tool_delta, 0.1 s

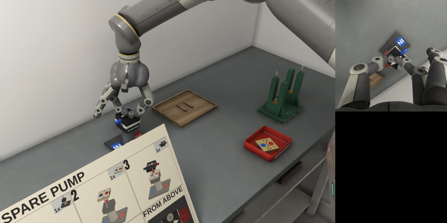R -96 655 940, 0 100 0, -99 0 12, 16, tips 0 -21 176, 30 100 174, 0 19 178, -30 99 174. Base. Camera 803, 2 57 82, 100 -3 0

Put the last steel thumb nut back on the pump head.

R500500500500500503485t500504498i500500500m500493498r500500500 B500500500
